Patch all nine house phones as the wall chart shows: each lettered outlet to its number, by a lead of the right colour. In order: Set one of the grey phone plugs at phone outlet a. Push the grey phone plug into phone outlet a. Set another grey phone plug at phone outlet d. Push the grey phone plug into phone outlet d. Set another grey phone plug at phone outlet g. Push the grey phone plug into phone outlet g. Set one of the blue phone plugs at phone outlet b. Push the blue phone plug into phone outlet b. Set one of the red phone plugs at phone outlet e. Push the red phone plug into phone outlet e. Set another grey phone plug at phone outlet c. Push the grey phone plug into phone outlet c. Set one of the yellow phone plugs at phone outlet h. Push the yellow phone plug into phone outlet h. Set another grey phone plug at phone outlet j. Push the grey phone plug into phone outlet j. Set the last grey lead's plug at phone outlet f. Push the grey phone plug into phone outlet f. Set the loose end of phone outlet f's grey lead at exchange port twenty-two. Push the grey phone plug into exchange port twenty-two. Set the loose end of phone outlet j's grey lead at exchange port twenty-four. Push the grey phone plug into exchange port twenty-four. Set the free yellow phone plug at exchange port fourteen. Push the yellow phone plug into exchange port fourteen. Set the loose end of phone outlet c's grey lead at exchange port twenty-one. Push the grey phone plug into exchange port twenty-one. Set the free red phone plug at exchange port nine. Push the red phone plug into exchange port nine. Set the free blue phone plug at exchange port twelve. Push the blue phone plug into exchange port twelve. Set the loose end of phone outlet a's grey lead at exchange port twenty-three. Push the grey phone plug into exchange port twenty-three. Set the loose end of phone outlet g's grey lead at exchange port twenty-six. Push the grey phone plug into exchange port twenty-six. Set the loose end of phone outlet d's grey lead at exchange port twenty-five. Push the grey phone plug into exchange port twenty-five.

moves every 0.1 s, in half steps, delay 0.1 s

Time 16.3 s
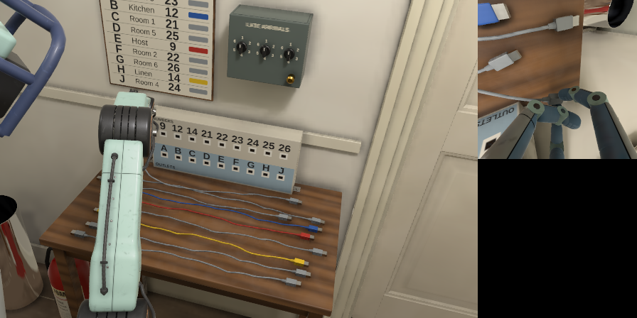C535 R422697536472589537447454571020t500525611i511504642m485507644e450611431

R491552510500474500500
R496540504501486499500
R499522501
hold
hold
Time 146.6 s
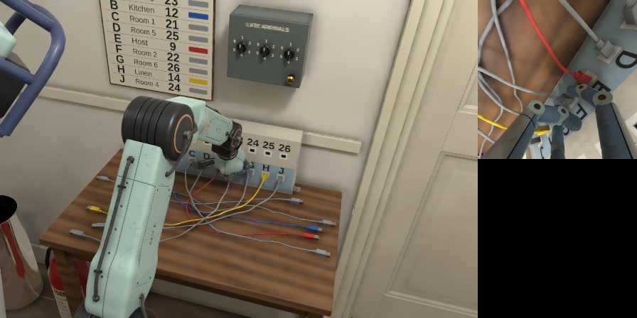C535 R507694511513588547522452585034t500526611i521513646m478513647e470596412

Ri500499500
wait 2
R481484491500498500500
R461466481500494500500
R440460471500486500500
R426466460499474501500
R412478448499462501500
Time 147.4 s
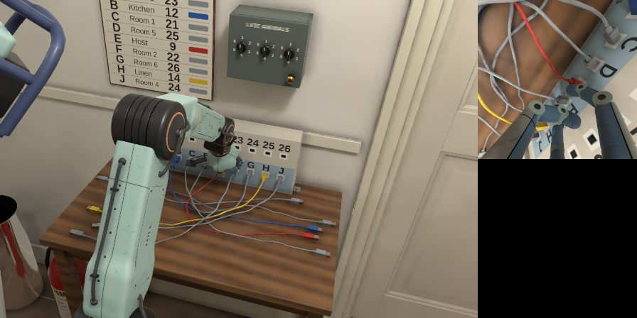C535 R499688507511587547517451586034t500526611i521512647m479512647e467592406

R405490441499456501500
R405498438499452501500
R406502440497448500500
R412504442497448500500
R415504445499448501500
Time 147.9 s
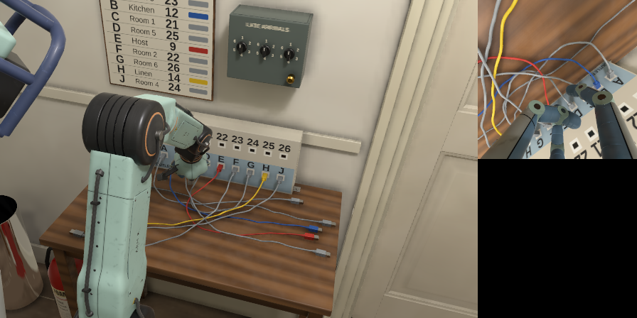C535 R473685492491588547482452586034t500526611i521512647m479512647e461585391

R415504448499448501500
R415504448499448501500
R415504451499448501500
R415504451497448500500
R411504449497448500500
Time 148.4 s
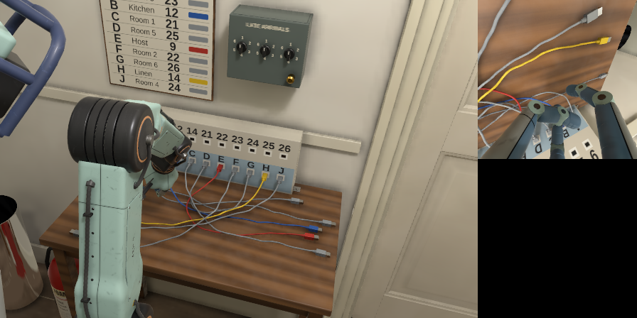C535 R449687477471588537444453568034t500526611i521512647m479512647e459583383

R407504448499448501500
R402510447499450501500
R401516449497452500500
R407520454497460500500
R414522461499466501500
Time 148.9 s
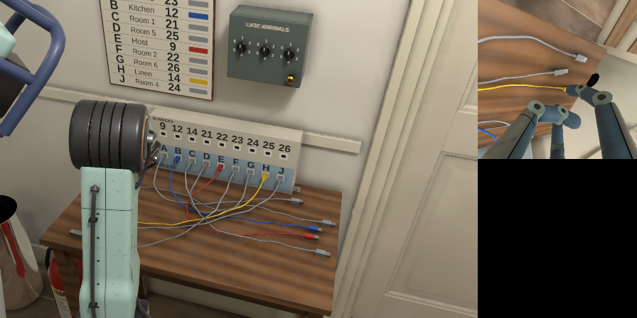C535 R423689463459589519419455536034t500526611i521512647m479512647e459582381

R429520468499476501500
R445516475499486501500
R470510486
hold
hold
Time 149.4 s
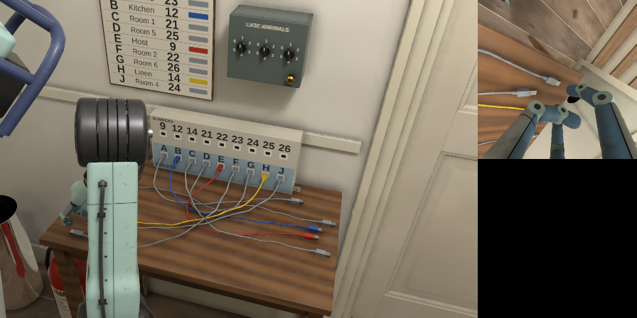C535 R406694455456589511413455521034t500526611i521512647m479512647e458583385

R500500500
R500504500
R501520499500502500500
R503536500500506500500
R503546500500510500500
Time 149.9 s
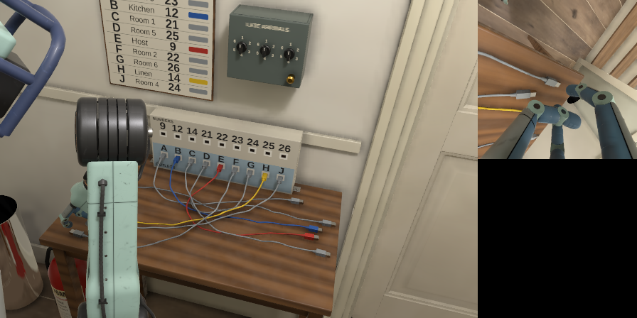C535 R406696455456589511414455521034t500526611i521512647m479512647e457584386

R504548498500510500500
R501540499
R501530499
R500516500
hold
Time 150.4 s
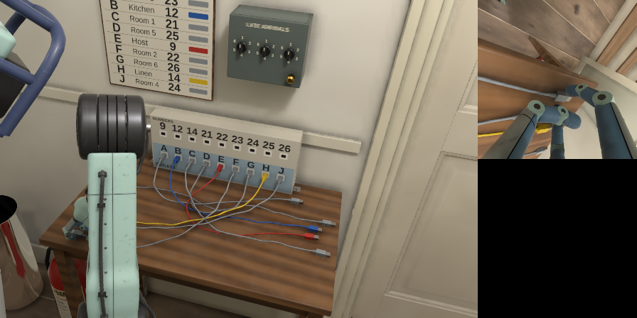C535 R407707455456589513415454526034t500526611i521512647m479512647e455586394

R500500500
hold
Ri493496501m508495500
Ri486492494m513492495
Ri486492493m514492493
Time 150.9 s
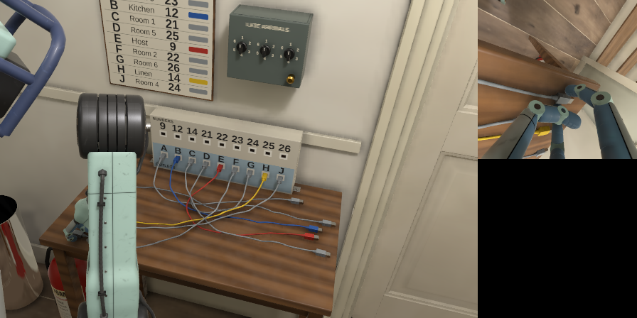C535 R407707455456589513415454526025t500526611i515509646m485509646e455586393

Ri486492493m514492493
Ri486494492m514494492
Ri485496492m515497492
Ri485498492m515498492
hold
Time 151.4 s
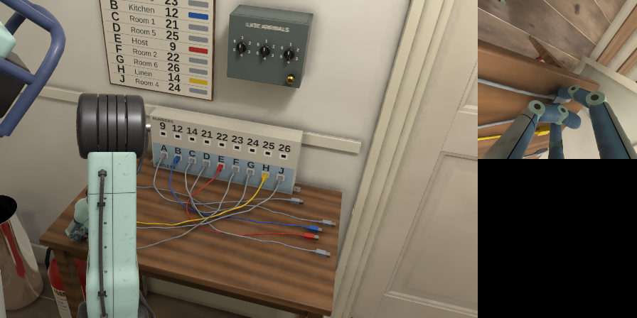C535 R407707455456589513415454526018t500526611i513503643m487503643e455586394

hold
hold
hold
R504474501500504500500
R509446502500508500500
R511426502500516500500
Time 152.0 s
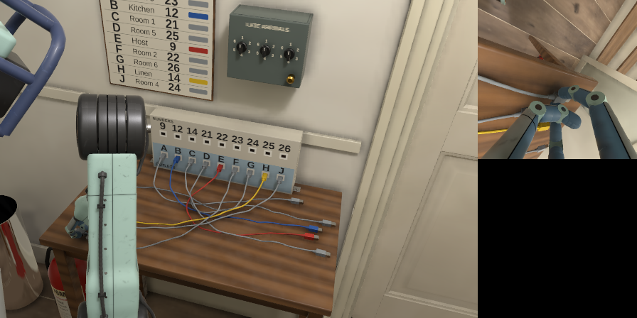C535 R408703455457589514416454528019t500526611i513503643m487503643e456585392

R514414505500522500500
R525402509500528500500
R536400514500536500500
R558418528500542500500
R579444544500544500500
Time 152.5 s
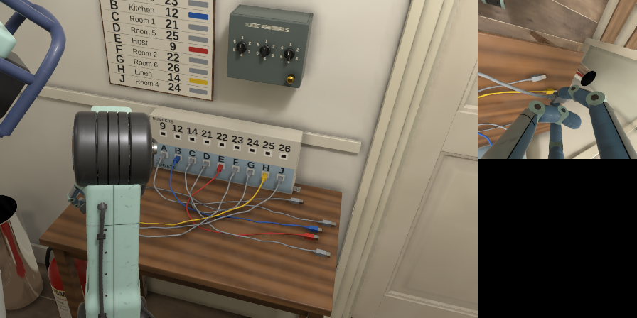C535 R415678458462589526426454549019t500526611i513503643m487503643e462581371

R592472553500544500500
R595492556500546500500
R596498557501550499500
R595500556501550499500
R595500559501550499500
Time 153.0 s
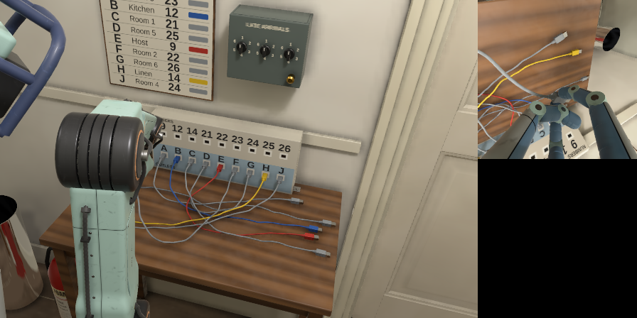C535 R441672473476589540454453576019t500526611i513503643m487503643e459581368

R594500560501548499500
R594500560501548499500
R595500562501548499500
R598500564500546497500
R597500566500544497500
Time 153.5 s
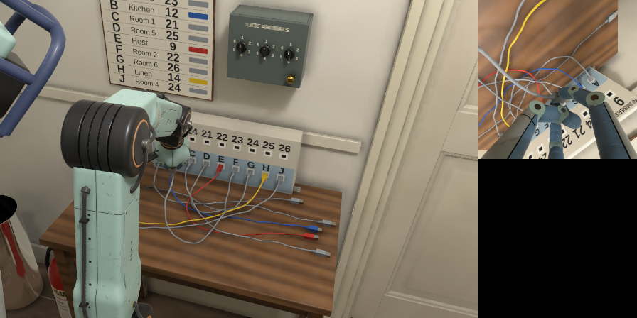C535 R468671489496588547492453588019t500526611i513503643m487503643e458582379

R591502563501538499500
R584504562501534499500
R571506561503528497500
R557508559503520497500
R538512553501512499500
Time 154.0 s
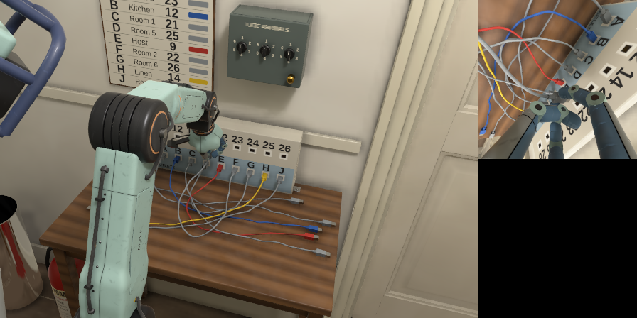C535 R491671505511588546519453586019t500526611i513503643m487503643e462587395

R522516547
R510512528
R502504510
hold
R500500500
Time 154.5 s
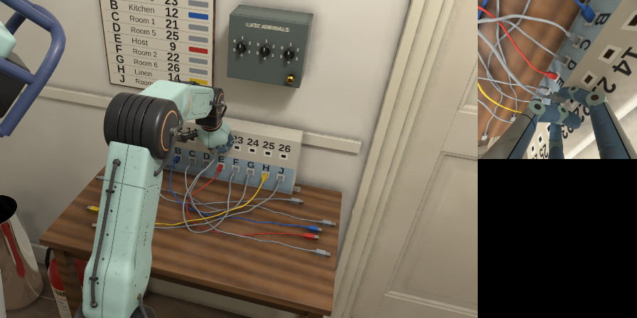C535 R495673513513588546522453585019t500526611i513503643m487503643e465592405

hold
hold
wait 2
R500500506499500499500
R502500513499502499500
R504500514
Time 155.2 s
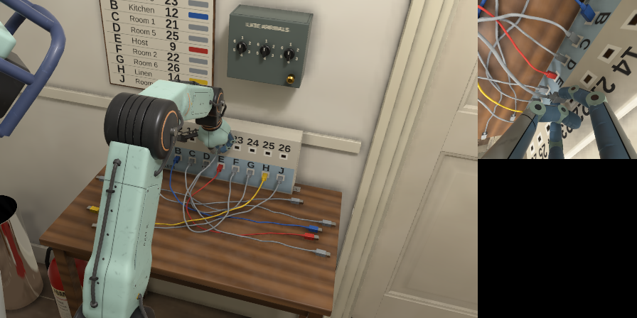C535 R495673514514588545522453585019t500526611i513503643m487503643e465592405

R504500514
R504500514
R502500515
R502500510
R501502501
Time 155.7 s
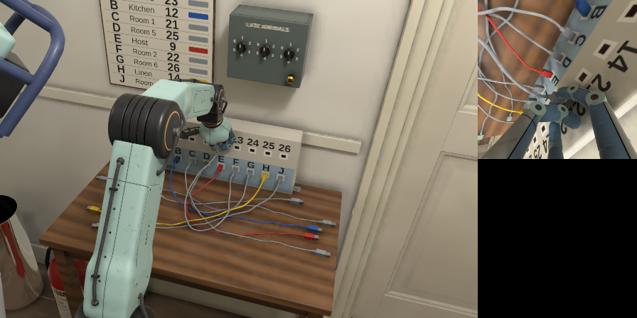C535 R496673517514588545523453585018t500526611i513501642m487501642e465594408

hold
hold
hold
Rt500500498i504503499m496503499
Ri506504499m494504499
Ri506504499m494504499
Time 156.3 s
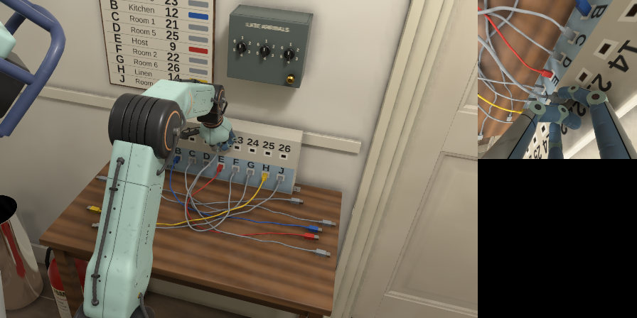C535 R496673517514588545522453585021t500526610i514502642m486503642e465594408

Rt500500501i506504499m494504499
Ri506505502m494505502
Ri503505504m497505504
Ri498503503m502503503
Ri497502503m503502503
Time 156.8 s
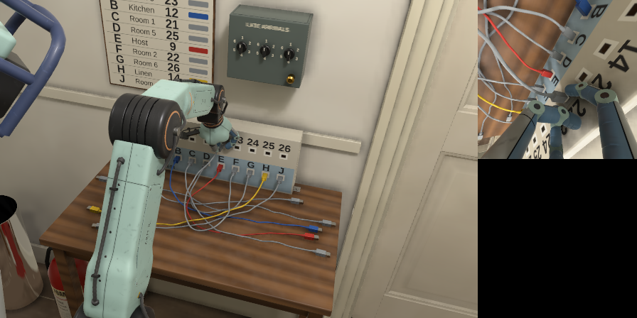C535 R496674517514588545522453585034t500526611i522510644m478510644e465594408

Ri498501502m502501502
hold
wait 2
R492502479
R485504460
R488502468
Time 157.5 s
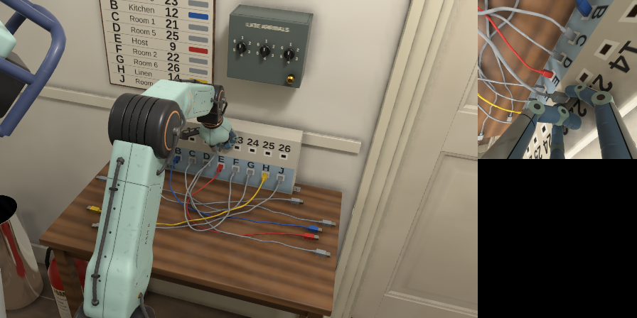C535 R496674515514588545522453585032t500526611i520511646m480511646e465593407

hold
hold
hold
Ri493496501m506496501
hold
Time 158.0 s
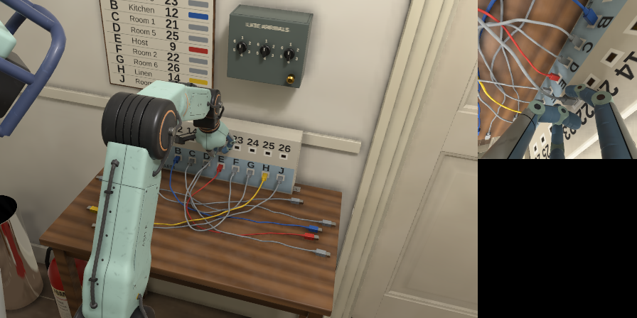C535 R494674512514588545522453585032t500526611i520511646m480511646e464591404

Ri493496501m507496501
Ri493496499m508496499
Rm506497499
Ri496498499
Ri495498499m504498499
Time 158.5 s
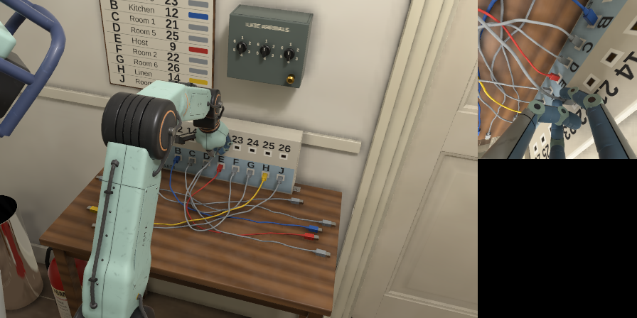C535 R494674512514588545522453585017t500526611i511506647m489506647e464591404

Ri493497498m506498499
Ri492497497m507498498
Ri491497496m508499497
Rt500500498i491497494m509500495
Rm508502495
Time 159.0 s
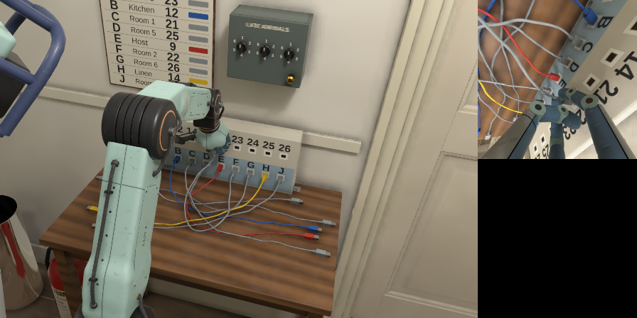C535 R494674512514588545522453585015t500526611i509505648m491504648e464591404

hold
R504498501
R507498504
R506498508
R505498512t500500501i499503501m502502501
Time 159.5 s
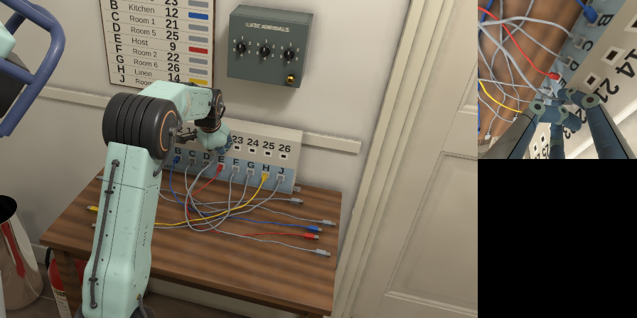C535 R495674512514588545523453585014t500526609i509503646m491504646e464591404

R504498514t500499499i499506503m504503502
R504500514t500499498i497509503m506506502
R505500512i497512503m506510502
R505498512i498513502m505511501
R502498513i498513501m503512500
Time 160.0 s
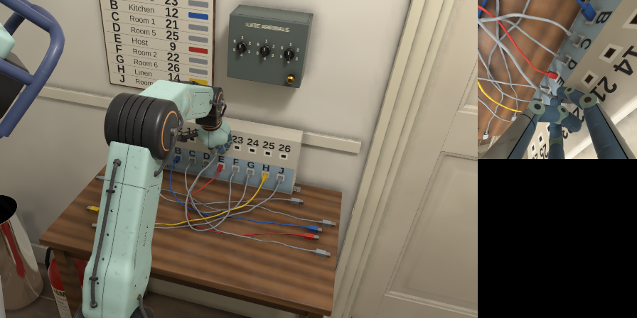C535 R495673513514588545523453585014t500525607i511502648m492503648e465592406

R496502513
R499504513
R502504510t500500502i498504499m501504499
R502502504i497506498m503506498
R500500500i496508498m504508498
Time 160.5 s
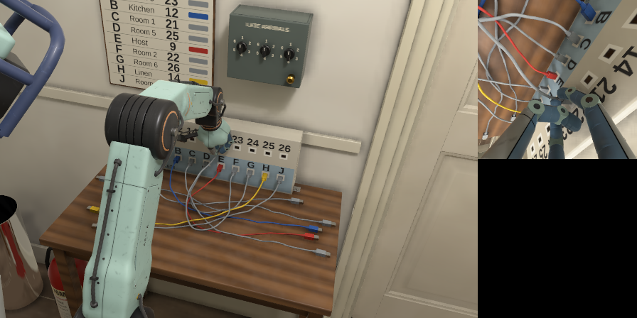C535 R495674514514588545523453585014t500525608i509502646m490503646e465592406

Rt500500498i495511499m505510499
R500498500i494511500m507510500
Ri493510501m508509500
hold
Ri507504499m493504499
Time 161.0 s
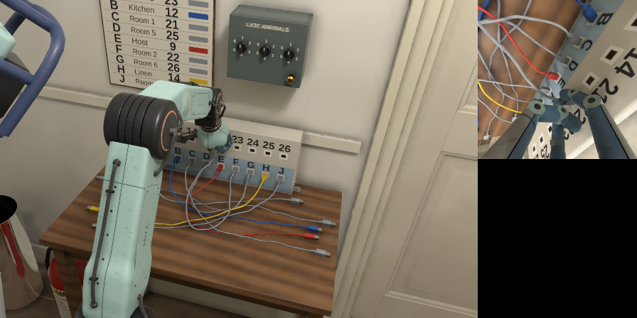C535 R495674513514588545523453585016t500525607i509507647m490507647e465592405

Rt500500501i507503499m493503499
hold
Rt500500502i506504499m494505499
Rt500500502i507505499m493505500
Rt500500503i506503501m495503501
